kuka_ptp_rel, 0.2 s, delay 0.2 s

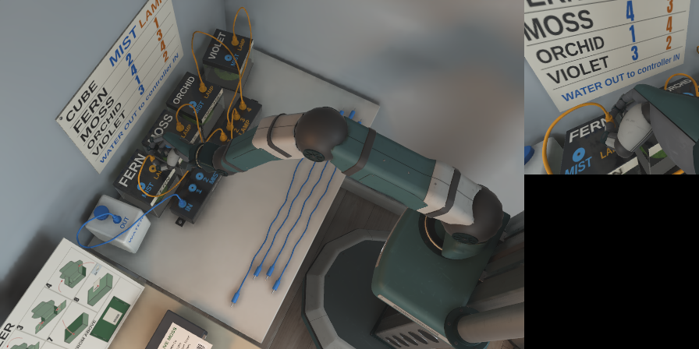R joints -13 65 87 -36 66, 768 202 161, 48 67 -56, 83 -56 3, 2, tips 17 34 106, 20 57 108, 6 45 62. Torso joints 725. Base. Camera 253 469 1361, 19 -31 -93, -83 -56 2

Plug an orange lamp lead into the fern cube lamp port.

PTP_REL {A1 -0.12, A2 0.82, A3 -0.31, A4 -0.86, A5 -0.14}
GRIP(0.0)
